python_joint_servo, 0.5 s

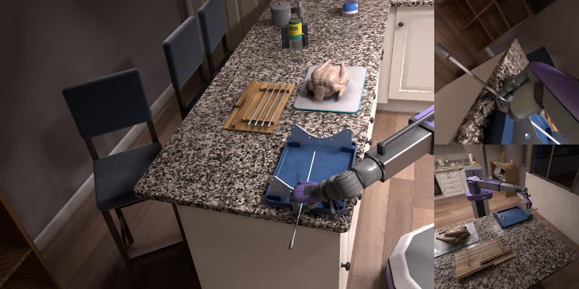R joints -68 85 171 -50 -67 56, 449 613 34, 29 -22 -93, 91 35 20, 2, tips 15 39 122, 24 56 121, 6 55 123, -8 29 68, -17 31 61. Torso joints 672. Base. Camera -77 1456 1072, 57 -57 -59, -77 -62 -16
arm.servo_j([-1.185, 1.482, 0.171, -0.876, -1.176, 0.970])
arm.gripper.move(0.002)
arm.move_thumb(0.015, 0.039, 0.122)
arm.move_index(0.024, 0.056, 0.121)
arm.move_middle(0.006, 0.055, 0.123)
arm.move_ring(-0.008, 0.029, 0.068)
arm.move_little(-0.017, 0.031, 0.061)
torso.move(0.672)
base.move(0.000, 0.000, 0.000)

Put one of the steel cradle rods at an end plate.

arm.servo_j([-1.186, 1.483, 0.172, -0.876, -1.180, 0.967])
arm.gripper.move(0.006)
arm.move_thumb(0.015, 0.036, 0.122)
arm.move_index(0.024, 0.058, 0.122)
arm.move_middle(0.006, 0.058, 0.123)
